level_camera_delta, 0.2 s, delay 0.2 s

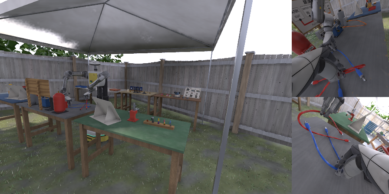R -1199 543 1910, 3 99 10, 89 2 -46, 3, tips 16 37 136, 27 55 136, 8 57 136, -11 44 62. L -978 462 2003, -6 97 22, 93 -2 36, 0, tips 17 -39 135, 25 -54 136, 8 -54 136, -11 -45 61. Base. Camera 586, 1 19 98, 100 -4 0

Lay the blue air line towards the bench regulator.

R498500501500500500497t503526491i496489495m498489493r500502499 L500500500500500500500t503476491i497512495m498509495r500499499 B500500500
